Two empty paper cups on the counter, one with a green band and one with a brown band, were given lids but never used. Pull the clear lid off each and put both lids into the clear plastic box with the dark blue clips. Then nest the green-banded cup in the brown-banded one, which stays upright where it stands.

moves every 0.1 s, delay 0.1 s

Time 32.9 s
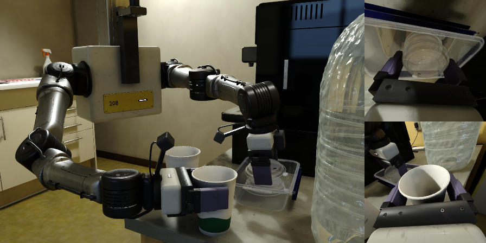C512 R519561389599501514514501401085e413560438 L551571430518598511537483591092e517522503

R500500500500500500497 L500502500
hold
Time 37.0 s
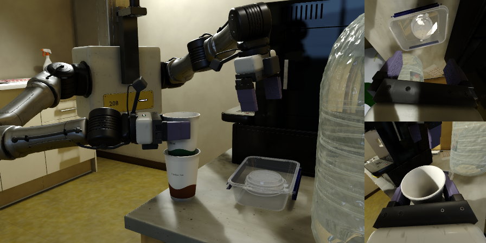C512 R503541425599501514514501401067e378551434 L546528429520598503569484571094e518499505

R500514500
R500511500
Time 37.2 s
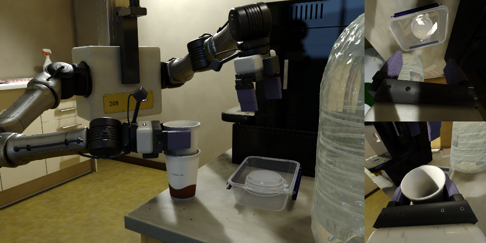C512 R503544425599501514514501401067e378554435 L546528429520598503569484571094e518499505

R500508500500500500527
R500504500
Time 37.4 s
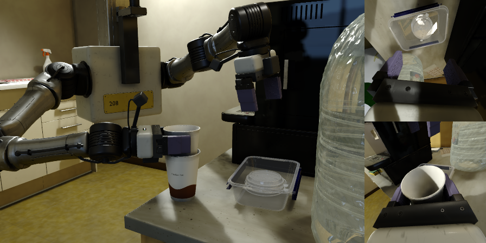C512 R503548425599501514514501401067e378556436 L546528429520598503569484571094e518499505

hold
hold
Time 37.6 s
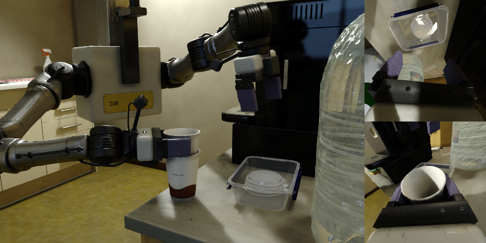C512 R503549425599501514514501401069e378557436 L546528429520598503569484571094e518499505

hold
hold
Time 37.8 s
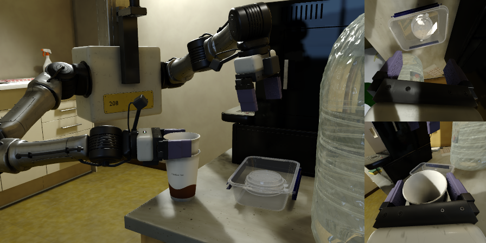C512 R503549425599501514514501401087e378557436 L546528429520598503569484571094e518499505

hold
hold
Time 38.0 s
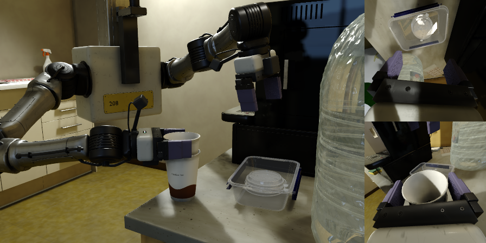C512 R503549425599501514514501401094e378557436 L546528429520598503569484571094e518499505

R495499499
R488499499
R477499497
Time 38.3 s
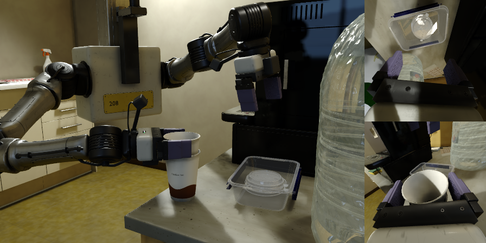C512 R503548425599501514514501401094e378557436 L546528429520598503569484571094e518499505

R467497496
R460492495
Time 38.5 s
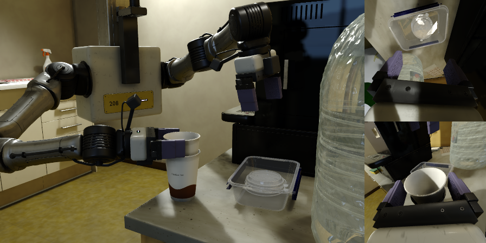C512 R498548424599501514514501401094e374557437 L547528429520598503569484571094e518499505

R458488495
R462485495
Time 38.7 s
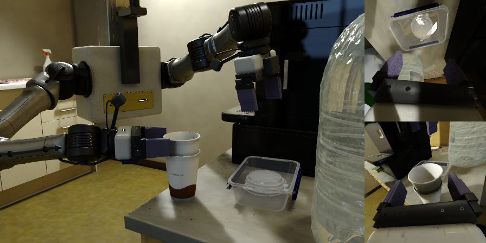C512 R490547423599501514514501401094e366556439 L546528429520598503569484571094e518499505

R468485496
R478488497
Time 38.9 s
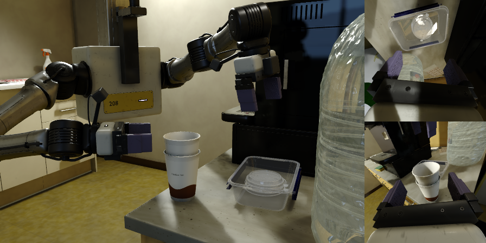C512 R481543422599502514514501401094e358554441 L546528429519598503569484571094e518499505

R487493498
R494496499
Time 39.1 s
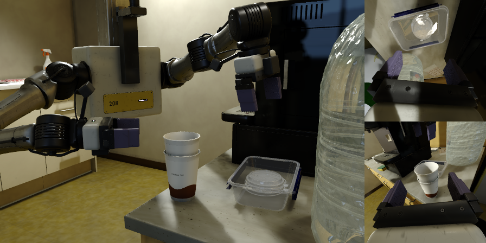C512 R476541421599501514514501401094e354552442 L546528429519598503569484571094e518499505

hold
hold
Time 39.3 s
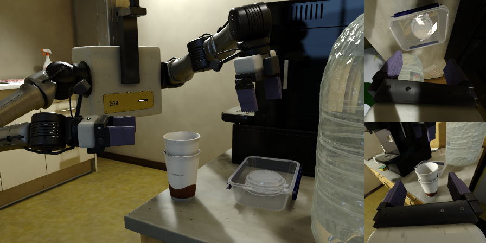C512 R474540421599501514514501401094e353552443 L546528429520598503569484571094e518499505

hold
hold
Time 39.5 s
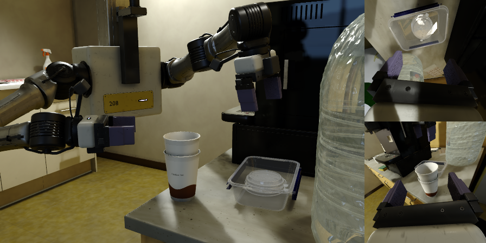C512 R474540421599501514514501401094e353552443 L546528429520598503569484571094e518499505

hold
hold
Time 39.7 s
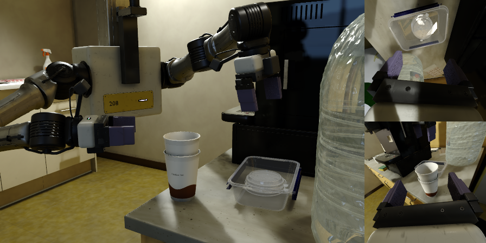C512 R474540421599501514514501401094e353552443 L546528429520598503569484571094e518499505

hold
hold
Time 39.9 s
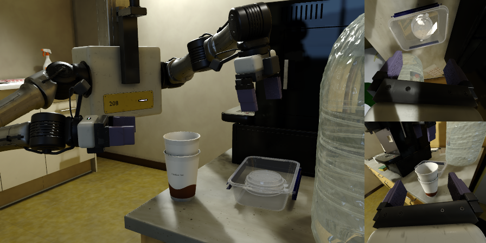C512 R474540421599501514514501401094e353552443 L546528429520598503569484571094e518499505

hold
hold
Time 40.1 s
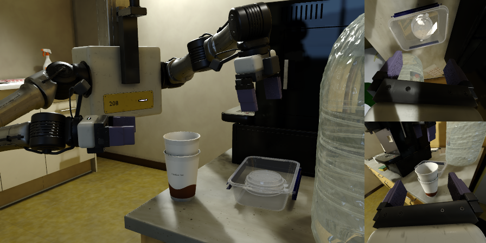C512 R474540421599501514514501401094e353552443 L546528429520598503569484571094e518499505

done
